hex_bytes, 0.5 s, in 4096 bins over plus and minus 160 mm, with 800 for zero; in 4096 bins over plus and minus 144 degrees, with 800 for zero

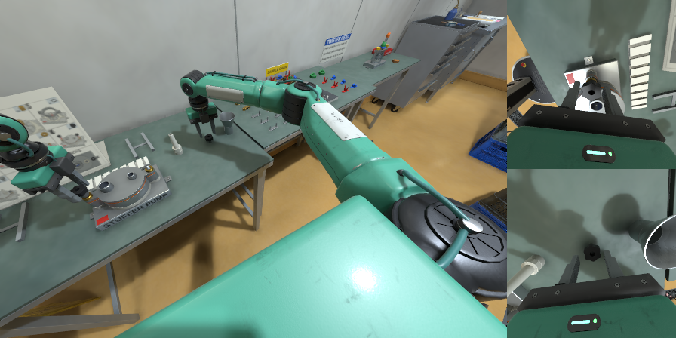R -203 469 599, 0 100 0, 89 0 46, 48. L -490 405 257, 0 100 0, -23 0 97, 44. Base. Camera 522, 0 77 64, 100 0 0

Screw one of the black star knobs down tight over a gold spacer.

8008008008008008009108008018058007FF7EFFFF800800800
